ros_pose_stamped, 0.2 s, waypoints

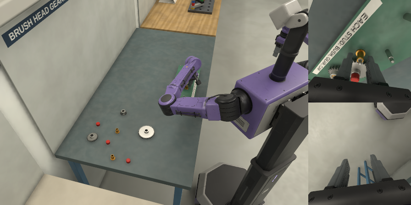R 363 -491 181, 0 0 -100, -9 100 0, 50. L 531 102 44, 23 -5 -97, 22 98 0, 34. Base. Camera -385 858 1063, 62 -34 -71, -50 -87 -1
right_pose: {position: {x: 0.3627, y: -0.4909, z: 0.1805}, orientation: {x: -0.044, y: 0.999, z: 0.000, w: 0.001}}
right_gripper: {position: 0.0500}
left_pose: {position: {x: 0.5313, y: 0.1020, z: 0.0439}, orientation: {x: 0.108, y: 0.987, z: -0.012, w: 0.119}}
left_gripper: {position: 0.0336}
base: {forward: 0.0000, left: 0.0000, turn_left: 0.000}

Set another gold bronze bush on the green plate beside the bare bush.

right_pose: {position: {x: 0.3624, y: -0.4908, z: 0.1808}, orientation: {x: -0.044, y: 0.999, z: 0.000, w: 0.002}}
left_pose: {position: {x: 0.5310, y: 0.1027, z: 0.0451}, orientation: {x: 0.107, y: 0.987, z: -0.013, w: 0.122}}
